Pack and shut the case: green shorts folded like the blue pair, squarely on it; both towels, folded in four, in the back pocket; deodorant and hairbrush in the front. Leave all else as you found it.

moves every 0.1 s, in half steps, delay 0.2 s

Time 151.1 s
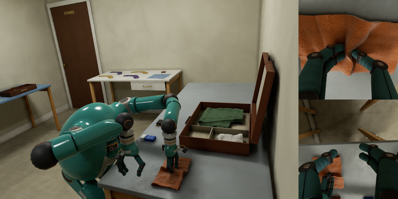C518 R465645444500600500408500540047t500467645i512531647m488532647e399597412 L510671481500600500460500408014t500516646i512483647m488486647e519609555

Li500524488
Lt500472482
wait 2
L502488501
L502470501
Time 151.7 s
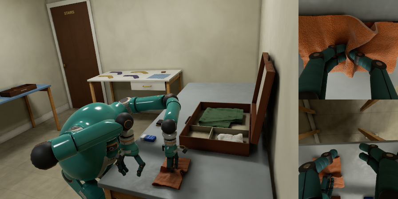C518 R465645444500600500408500540047t500467645i512531647m488532647e399597412 L510672481500600500460500408004t500510643i512488645m488490645e519610555

L502456501e495472502
L501452503e494468504
L503452503
L504454502
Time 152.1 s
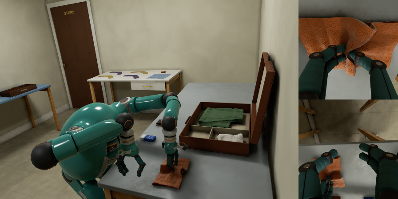C518 R465645444500600500408500540047t500467645i512531647m488532647e399597412 L511666481500600500460500408003t500509643i512488645m488490645e519606555

L505452504501496498500
L506452507499494497500
L508452508499494497500
L510452508499492497500
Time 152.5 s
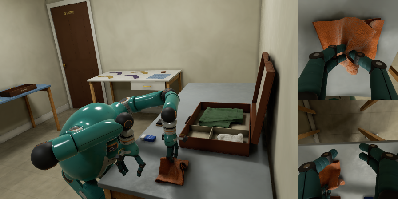C518 R465645444500600500408500540047t500467645i512531647m488532647e399597412 L511656482500600500461500408003t500509643i512488645m488490645e518601556

L510450508499492497500
L507450509499494497500
L507452509500494496500
L511454509498492495500
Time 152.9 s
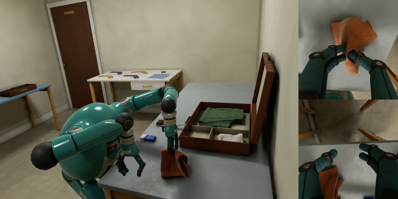C518 R465645444500600500408500540047t500467645i512531647m488532647e399597412 L513645484502600499466500406003t500509643i512488645m488490645e517596558

L522460516495484496500
L532466522493476495500
L537472526494474493500
L537472526494474493500
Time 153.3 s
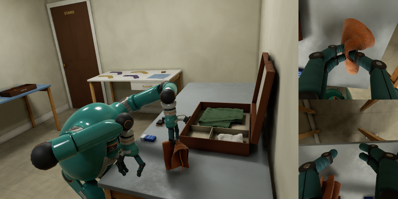C518 R465645444500600500408500540047t500467645i512531647m488532647e399597412 L516635486506600497473499404003t500509643i512488645m488490645e516591561

L537470524494474493500
L537470524494474493500
L537472526492474494500
L539472527492474494500
